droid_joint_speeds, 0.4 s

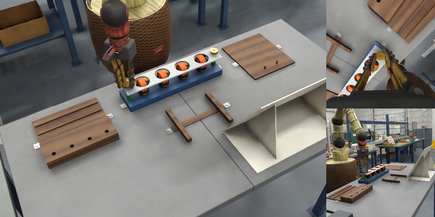R joints 41 7 35 98 0 39 -156, 418 -329 115, 0 0 -100, -90 -43 0, 27. Torso joints 255. Camera 1237 -832 992, -53 43 -73, 67 74 -5

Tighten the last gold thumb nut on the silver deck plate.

[0.00, 0.00, 0.00, 0.00, -0.01, 0.00, 2.02, 0.87, 0.000]
